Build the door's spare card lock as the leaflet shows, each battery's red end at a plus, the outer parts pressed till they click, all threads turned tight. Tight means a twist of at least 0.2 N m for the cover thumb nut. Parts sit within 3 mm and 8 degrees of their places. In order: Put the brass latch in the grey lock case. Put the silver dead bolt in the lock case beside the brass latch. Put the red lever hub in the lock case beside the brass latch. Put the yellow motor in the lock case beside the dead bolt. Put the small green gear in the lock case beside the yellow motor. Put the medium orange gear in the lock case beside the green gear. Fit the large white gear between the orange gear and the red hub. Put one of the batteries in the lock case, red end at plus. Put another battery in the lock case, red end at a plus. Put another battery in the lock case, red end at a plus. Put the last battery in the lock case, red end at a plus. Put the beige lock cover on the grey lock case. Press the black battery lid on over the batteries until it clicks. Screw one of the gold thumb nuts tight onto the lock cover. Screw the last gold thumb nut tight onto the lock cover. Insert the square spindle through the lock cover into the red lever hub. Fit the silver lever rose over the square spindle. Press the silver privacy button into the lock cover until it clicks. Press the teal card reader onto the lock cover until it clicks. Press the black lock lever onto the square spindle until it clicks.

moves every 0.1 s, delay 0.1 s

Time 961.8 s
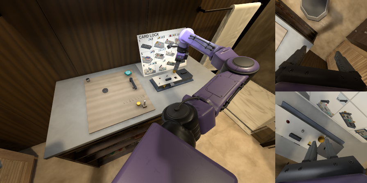C550 R571616408500600500541500591029e591560326 L400583248500600500440500420094e404532164 E447549

R483500513 B483500501
R483499512 B483500501
R483500512 B484500500
R483500512 B485500500
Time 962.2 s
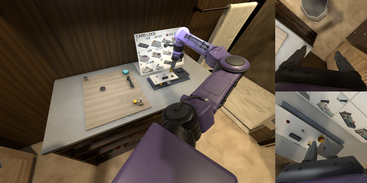C549 R566616411500600500541500591029e587561330 L400583248500600500440500420094e403532164 E447549

R486500511 B486500500
R487500510 B488500500
R489500508 B490500500
R491500506 B493500500
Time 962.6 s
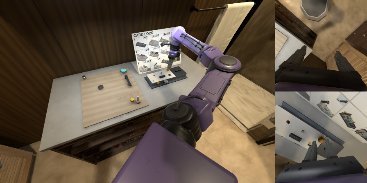C549 R561616415500600500541500591029e584564334 L400583248500600500440500420094e403532164 E447549

R493500505 B495500500
hold
hold
hold
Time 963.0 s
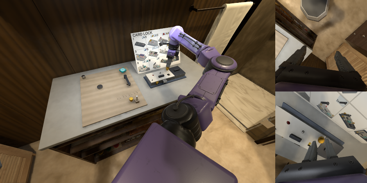C549 R560616416500600500541500591029e583565335 L400583248500600500440500420094e403532164 E447549

hold
hold
R496491496500494500500
R492483491500488500500
R484480484500477500500
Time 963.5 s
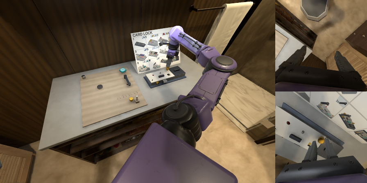C549 R560615416500600500540500592029e583565335 L400583248500600500440500420094e403532164 E447549

R479484478500468500500
R475490474500462500500
R474494473500459500504
R473497473499459500500
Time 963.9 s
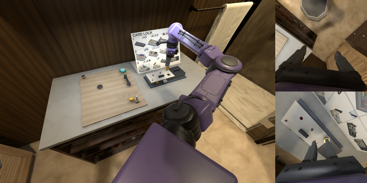C549 R554610410500600501513499599029e586563333 L400583248500600500440500420094e404532164 E447549

R472498472499458500500
R472498472499458500500
R473498472499458500500
R473499472499458500500
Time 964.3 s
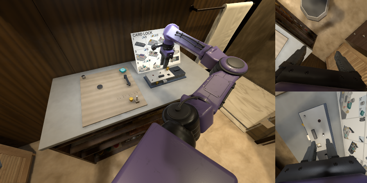C550 R546609402500600500468500595033e588563330 L400583248500600500440500420094e403532164 E447549

R473499472500458500500
R472500472500458501500
R473500472500459500500
R472500472499459500500
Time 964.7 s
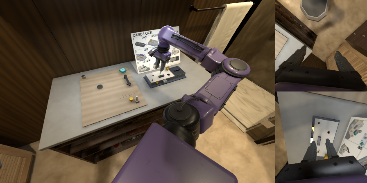C549 R536609392500600501426500567033e590564328 L400583248500600500440500420094e403532164 E447549

R473500472499459500500
R472500472499458500500
R473500473499458500500
R473500473500458500500
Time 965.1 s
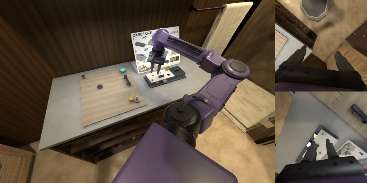C549 R527609384500600500404500528033e590566329 L400583248500600500440500420094e404532164 E447549

R473500472500458500500
R472500472500458500500
R472500472499458500500
R472500472499459500500
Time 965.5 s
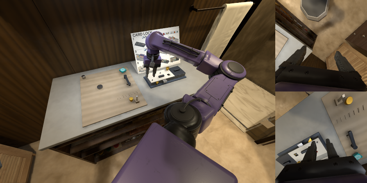C549 R519609375500600501401500483033e588567330 L400583248500600500440500420094e403532164 E447549

R472500472499459500500
R473501472500459500500
R473502472500458500500
R473504473500458500500
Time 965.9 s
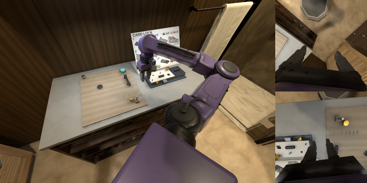C549 R511609368500600500415500447033e586569333 L400583248500600500440500420094e404532164 E447549

R473506473499458500500
R473508473499458500500
R474511474499458500500
R475514474500458501500
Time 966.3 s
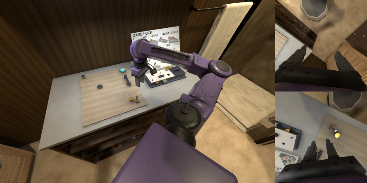C549 R502611358501600500452500412033e581571338 L400583248500600500440500420094e404532164 E447549

R476517475500459501500
R478521477500459501500
R480524479500458500500
R484529484500458500500
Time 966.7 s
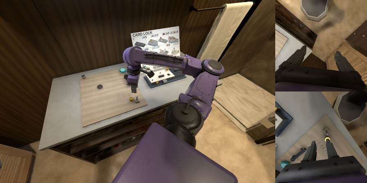C549 R494616351500600500495500400033e577572342 L400583248500600500440500420094e403532164 E447549

R487531488500460500500
R492524492500471500500
R496514496
hold
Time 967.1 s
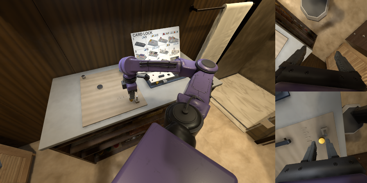C549 R491625347500600500534500406033e574573343 L400583248500600500440500420094e404532164 E447549

R500501500500498501500
hold
hold
hold
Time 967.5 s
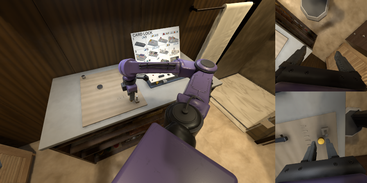C549 R490626347500600500537500407033e574573343 L400583248500600500440500420094e404532164 E447549

hold
R500508500
R500516500500500499500
R500521500
R500519500
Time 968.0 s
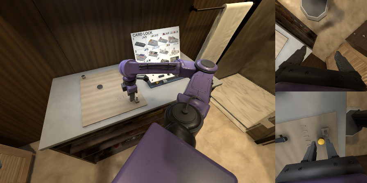C549 R490627347500600500537500407033e574574343 L400583248500600500440500420094e404532164 E447549

R500512500
hold
hold
R500500500500500500467
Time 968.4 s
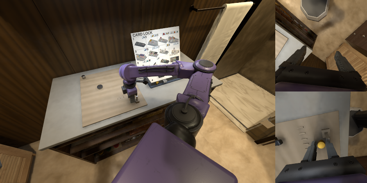C550 R490632347501600500537500407033e574574344 L400583248500600500440500420094e404532164 E447549

hold
R500500500
hold
R500498500
R500486501500498500500
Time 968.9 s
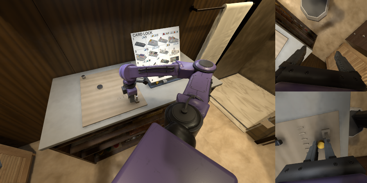C549 R490632347501600500537500407023e574574344 L400583248500600500440500420094e404532164 E447549

R501473505500494500500
R505461519500485500500
R511458536500476500500
R520463553500467500500
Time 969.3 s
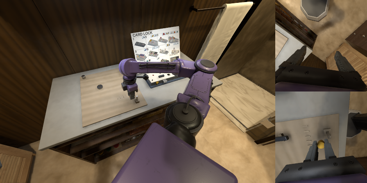C549 R491623351500600500548500412023e575573343 L400583248500600500440500420094e404532164 E447549

R529471564500462500500
R540482566500460500500
R551490563500460500500e520496482
R561498555500459500500e526495478
